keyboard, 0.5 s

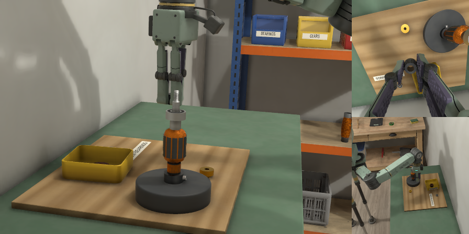R 2 175 873, 0 100 -1, -42 -1 -91, 23. Camera 1160, 1 24 97, 100 -3 0

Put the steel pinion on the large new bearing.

> d3 r63 s77 q2 x5
